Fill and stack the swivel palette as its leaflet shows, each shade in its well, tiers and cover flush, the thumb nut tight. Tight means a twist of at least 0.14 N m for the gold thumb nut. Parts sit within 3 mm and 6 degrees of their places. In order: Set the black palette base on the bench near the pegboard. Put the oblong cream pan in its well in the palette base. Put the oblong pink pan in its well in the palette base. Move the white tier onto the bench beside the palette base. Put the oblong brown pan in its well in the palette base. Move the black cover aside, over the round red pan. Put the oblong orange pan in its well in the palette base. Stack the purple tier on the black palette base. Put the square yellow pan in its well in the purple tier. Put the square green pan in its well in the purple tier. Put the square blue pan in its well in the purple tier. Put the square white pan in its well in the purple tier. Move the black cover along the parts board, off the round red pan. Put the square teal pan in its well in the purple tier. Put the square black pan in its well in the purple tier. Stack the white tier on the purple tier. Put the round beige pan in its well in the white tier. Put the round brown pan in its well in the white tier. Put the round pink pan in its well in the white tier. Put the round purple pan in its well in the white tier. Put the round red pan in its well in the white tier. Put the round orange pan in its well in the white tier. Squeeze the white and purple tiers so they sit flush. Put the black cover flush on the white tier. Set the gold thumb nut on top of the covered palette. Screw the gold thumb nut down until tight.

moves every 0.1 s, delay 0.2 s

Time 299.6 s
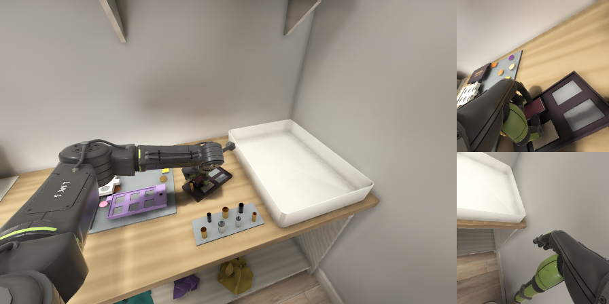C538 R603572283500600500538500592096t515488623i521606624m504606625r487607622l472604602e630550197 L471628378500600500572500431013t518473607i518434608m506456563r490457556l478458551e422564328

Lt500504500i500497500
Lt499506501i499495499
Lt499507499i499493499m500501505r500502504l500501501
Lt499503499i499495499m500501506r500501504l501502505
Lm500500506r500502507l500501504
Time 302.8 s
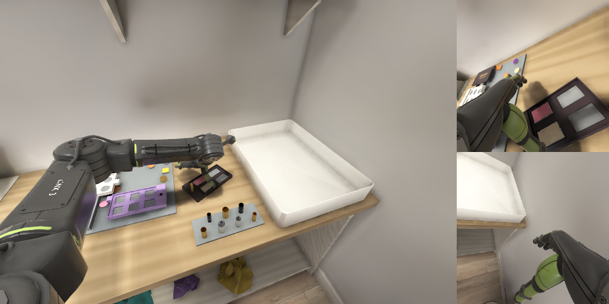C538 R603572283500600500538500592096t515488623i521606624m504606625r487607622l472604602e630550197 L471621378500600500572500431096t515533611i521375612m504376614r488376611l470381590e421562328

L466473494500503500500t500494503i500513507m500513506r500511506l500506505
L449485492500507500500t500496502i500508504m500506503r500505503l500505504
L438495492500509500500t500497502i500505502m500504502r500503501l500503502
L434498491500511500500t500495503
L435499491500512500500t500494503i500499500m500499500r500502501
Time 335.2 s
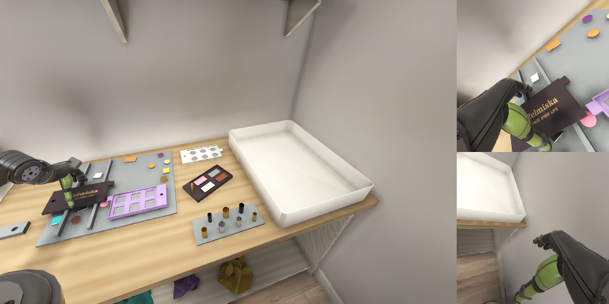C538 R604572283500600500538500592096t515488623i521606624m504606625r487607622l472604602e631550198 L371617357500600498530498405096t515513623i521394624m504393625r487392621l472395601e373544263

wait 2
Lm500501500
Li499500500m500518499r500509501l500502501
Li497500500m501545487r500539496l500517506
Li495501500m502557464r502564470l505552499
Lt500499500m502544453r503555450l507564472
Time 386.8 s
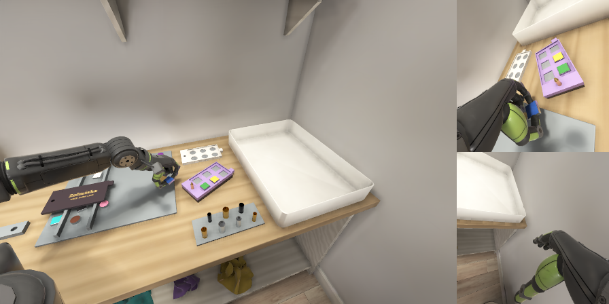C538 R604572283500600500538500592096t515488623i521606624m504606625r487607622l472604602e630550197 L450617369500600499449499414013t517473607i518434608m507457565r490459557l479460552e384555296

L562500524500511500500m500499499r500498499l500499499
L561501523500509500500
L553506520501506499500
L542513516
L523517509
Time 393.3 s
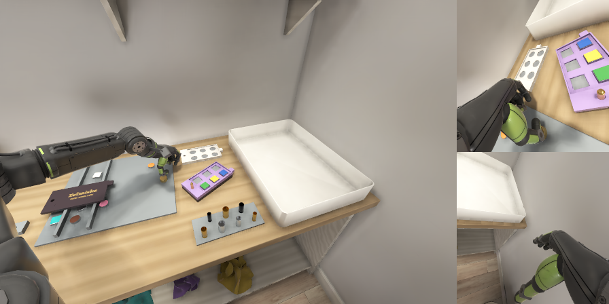C538 R604571283500600500538500592096t515488623i521606624m504606625r487607622l472604602e630550198 L440619386500600500462500408022t517479607i517427608m507456574r490459566l478461560e388555303

L432499499501481501500
L432499499501481500500
L432499499500482500500
L432499499500484500500
L433500499500487501500
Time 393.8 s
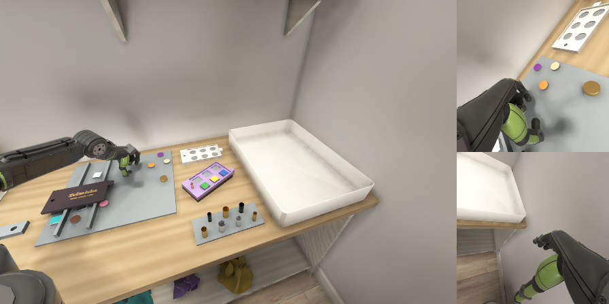C538 R604571283500600500538500592096t515488623i521606624m504606625r487607622l472604602e631550198 L403619385500600500496500400022t517479607i517427608m507456574r490459566l478461560e380553290

L440502499500492501500
L450506499
L470512499
L488515500
L498509500
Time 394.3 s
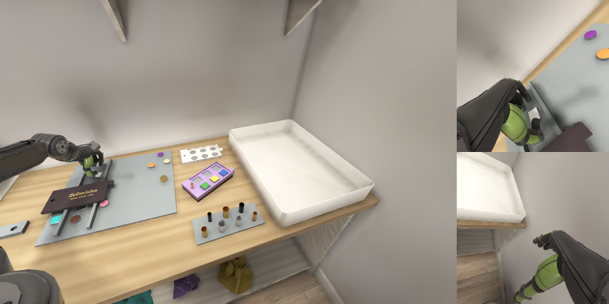C538 R604571283500600500538500592096t515488623i521606624m504606625r487607622l472604602e631550198 L370621385501600500515500401022t517479607i517427608m507456574r490459566l478461560e379553288

hold
L501499499
hold
hold
hold
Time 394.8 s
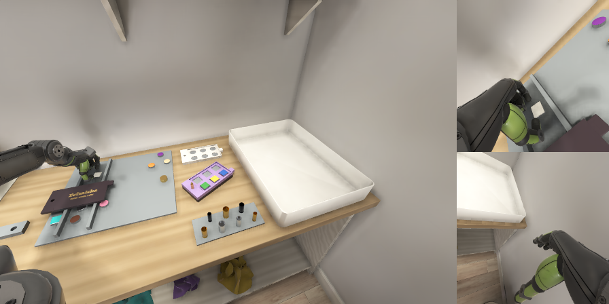C538 R604571283500600500538500592096t515488623i521606624m504606625r487607622l472604602e631550198 L366626385500600500515500401022t517479607i517427608m507456574r490459566l478461560e380554290

L502498500
L503498501
hold
hold
hold
L501502499500499500500
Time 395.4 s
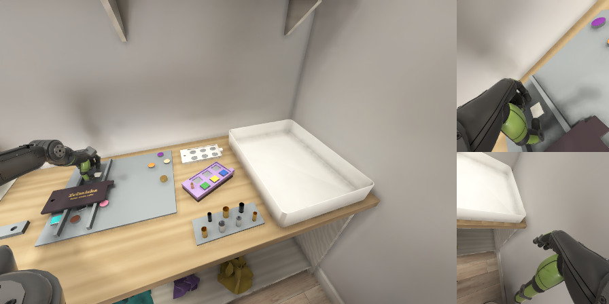C538 R604571283500600500538500592096t515488623i521606624m504606625r487607622l472604602e631550198 L367625385500600500515500401022t517479607i517427608m507456574r490459566l478461560e380554290

L501505499
L502507499500499500500
L501507500500498500500
L501506500
L501504500
hold
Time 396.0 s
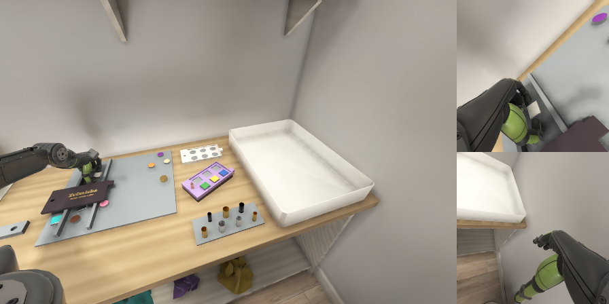C538 R604571283500600500538500592096t515488623i521606624m504606625r487607622l472604602e631550198 L367629385500600500517500402022t517479607i517427608m507456574r490459566l478461560e381554291

L501500499
hold
hold
Lt500495500i500505501
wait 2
Li501505500
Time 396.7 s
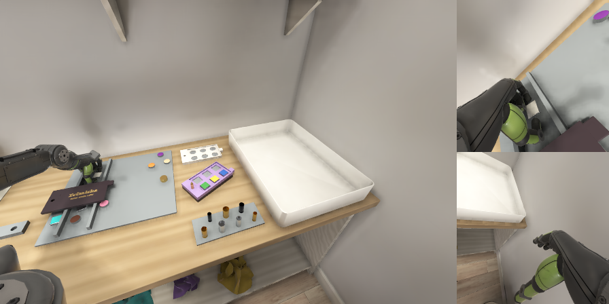C538 R604571283500600500538500592096t515488623i521606624m504606625r487607622l472604602e631550198 L367630385500600500518500402021t517478607i517428607m507456574r490459566l478461560e381555291

Lt501499500i501505500
Lt500503500i500502500
Lt500500499r500500499l500500499
Lt500497498i500502499m500500497r500500497l501500497
L500495499t500495498
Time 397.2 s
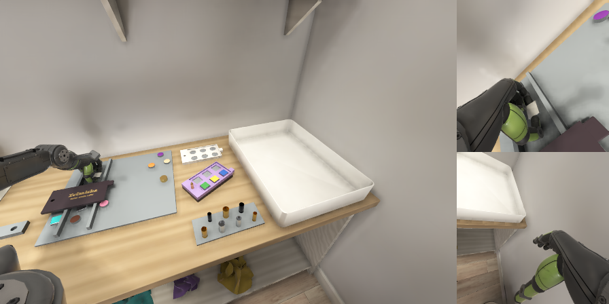C538 R604571283500600500538500592096t515488623i521606624m504606625r487607622l472604602e631550198 L367630385500600500518500402015t517475607i518434608m507456574r490459566l478461560e381555291

L501486499t501495499i501504499m500500497r500500497l501499497
L511477500i501505499m500500497r500500497l501499497
L528473500500501500500t500496499m500500497r500500497
L547478500500506500500m500500497r500500497l500500498
L560488500500512500500m500500497r500500497l500500498
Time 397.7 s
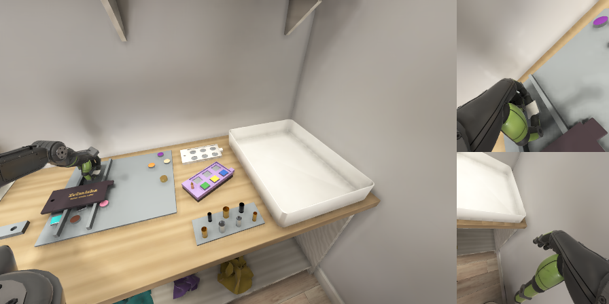C538 R604571283500600500538500592096t515488623i521606624m504606625r487607622l472604602e631550198 L369625385500600500518500402013t517473606i518434608m507456571r490459563l479460556e380553289

L568497500500517500500
L570500500500521500500i501506498m500500497r500499497l500499498
L570500500500522500500
L570499500500522499500m500500497e508503518
L570499499500522499500e511503521
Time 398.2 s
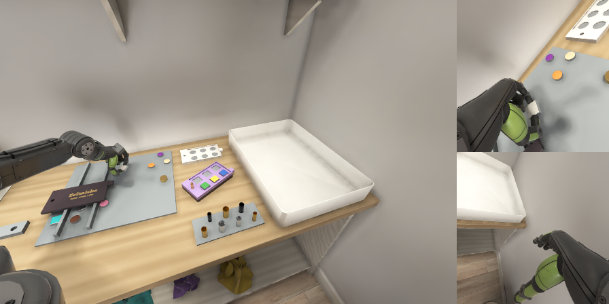C538 R604571283500600500538500592096t515488623i521606624m504606625r487607622l472604602e631550198 L400620385499600500494500400013t517473606i518434608m507456566r490459559l479460553e380553289

L569499499500521500500m500499498r499499499l500499499e514503524
L570500499499521500500e518504528
L570499500499522500500
L569499500500521500500
L569499499500519499500
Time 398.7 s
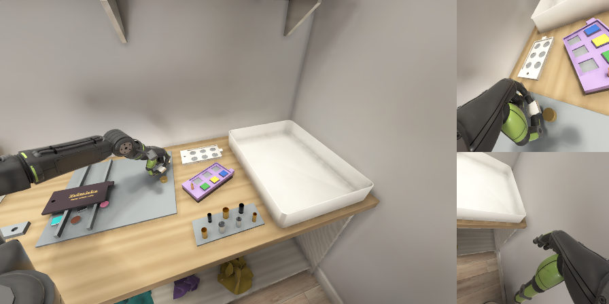C538 R604572283500600500538500592096t515488623i521606624m504606625r487607622l472604602e630550197 L433621385499600500459500409013t517473606i518434608m507455563r490458557l478459551e387556301

L565501499500514499500
L557503499e530505526
L542508499500502500500e524503519
L523512499
L507513499
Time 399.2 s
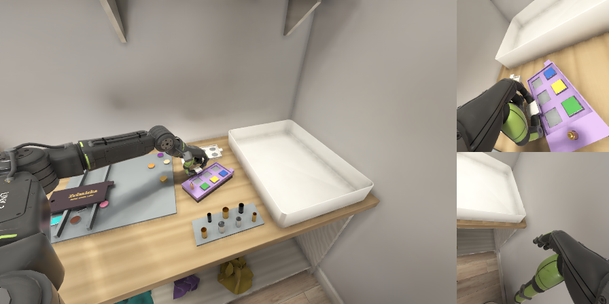C538 R604572283500600500538500592096t515488623i521606624m504606625r487607622l472604602e630550197 L472622385499600500432499427013t517473606i518434608m507455563r490458556l478458551e401559317

hold
L499500499501500499500
hold
L500499499
L500499500500499500500
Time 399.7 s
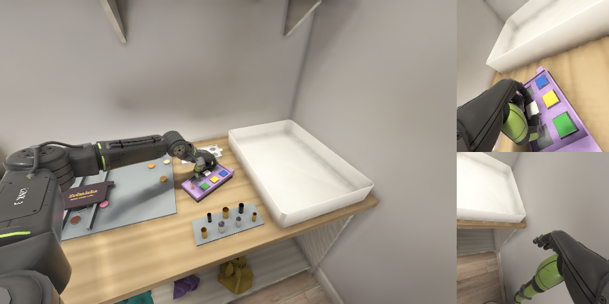C538 R604572283500600500538500592096t515488623i521606624m504606625r487607622l472604602e630550197 L478626385500600500431500427013t517473606i518434608m507455563r490458556l478458551e405561319

L500500501500498500500
L499500501500498500500
L498500501500498500500
L498500501
hold
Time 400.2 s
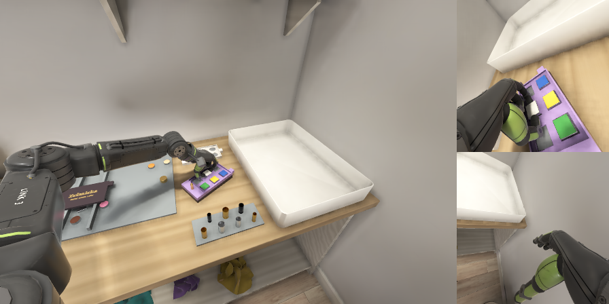C538 R604572283500600500538500592096t515488623i521606624m504606625r487607622l472604602e630550197 L478626385500600500433500426013t517473606i518434608m507455563r490458556l478458551e406561320

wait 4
L499499499
L498499499
hold
hold
hold
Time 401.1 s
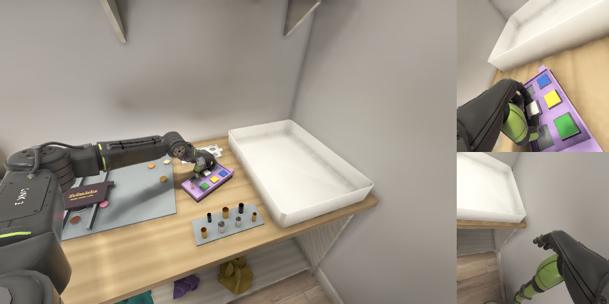C538 R604572283500600500538500592096t515488623i521606624m504606625r487607622l472604602e630550197 L477627386500600500434500425013t517473606i518434608m507455563r490458556l478458551e406561319

L501499499
hold
L501498499
hold
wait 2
Lt500499500i500503499
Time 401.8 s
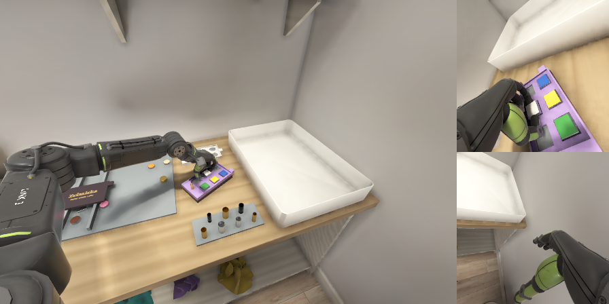C538 R604572283500600500538500592096t515488623i521606624m504606625r487607622l472604602e630550197 L478626386500600500434500425013t517473606i518434608m507455563r490458556l478458551e406561320

Lt501500500i500501500
Lt500502500i500498500
Lt499505501i500496500
Lt498507500i499493499m500501503r500500502l500501501
Lm500501507r500500504l500501503
Lt500502499m500502507r500501503l500501503
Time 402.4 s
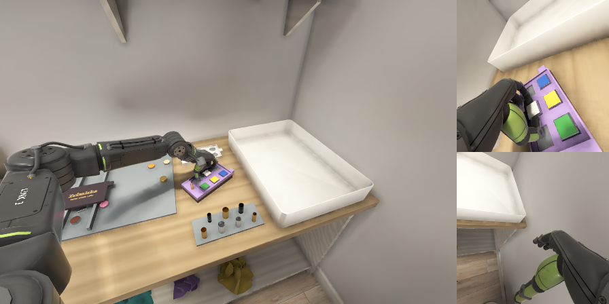C538 R604572283500600500538500592096t515488623i521606624m504606625r487607622l472604602e630550197 L478626386500600500434500425018t517476607i518431608m507455563r490458556l478458551e406561320

Li500499500m500501507r500502506l501502505
Lm500500505r500501505l500500503
Lt500499500r500501505l500500503
Li500501500l500500502
Lm500500501
